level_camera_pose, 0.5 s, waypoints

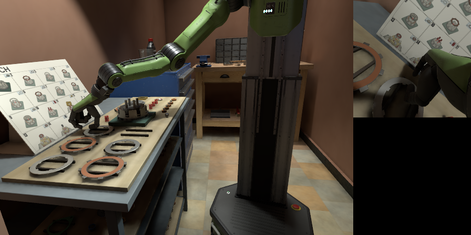R -342 276 755, -5 100 1, -100 -5 3, 11, tips 18 28 107, 18 66 108, 6 44 74, -10 40 66. Base. Camera 1121, -1 31 95, 100 5 0
R414569439495600501400495503011t500500500i500500500m500500500r500500500 B500500500

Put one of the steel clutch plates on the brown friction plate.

R414572438495600500400495502010t500502500i500498500
